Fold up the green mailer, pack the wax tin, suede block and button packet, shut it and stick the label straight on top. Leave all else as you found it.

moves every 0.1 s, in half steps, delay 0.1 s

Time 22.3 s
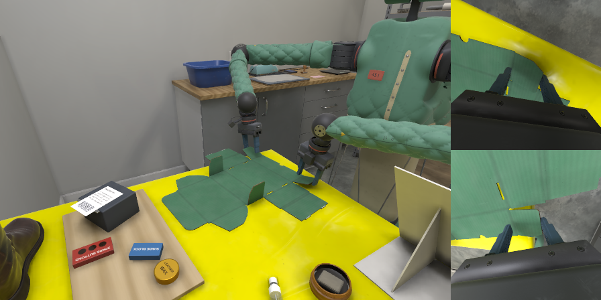C526 R533625498512598483442521578059e530533627 L577625439488598516559520422059e680557351

R525458471475500481500 L479456531525500519500
R528464465477500483500e500506500 L474462537523500517500
R534472456483500487500e491506482 L470474543517500513500
R538490454488500491500e484506463 L466490546512500509500
R538506454492500492500 L468506544508500508500e463526520
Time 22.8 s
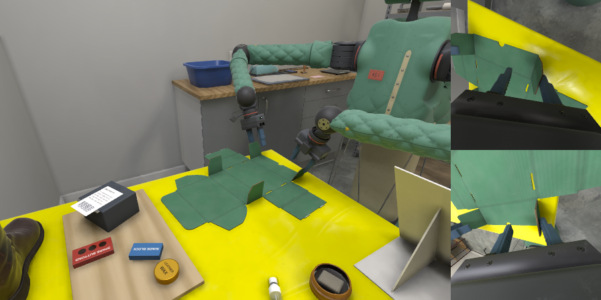C526 R540616489525591466446542573056e531534629 L570616449475591534554542427056e682561351

R534518458 L472520541e461524522
R530528465e484522455 L476530535502500502500e463526524
R523536477498500500500e488530464 L485538525e473528519
R513532485 L491532516
R508520492 L496520508
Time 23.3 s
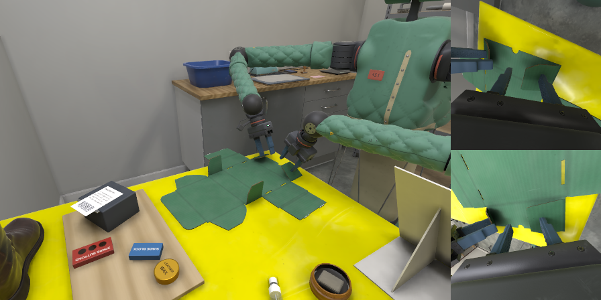C526 R548622479528588462447547571056e528537620 L563622459473589537553546429056e673567356

R504502500 L502502500
R493476512502500502500 L513474485498500500500
R483452525506500506500 L521450475494500496500
R481442527510500508500 L523442473490500492500
R483444517514500509500e496466490 L521446479486504491500e492476496
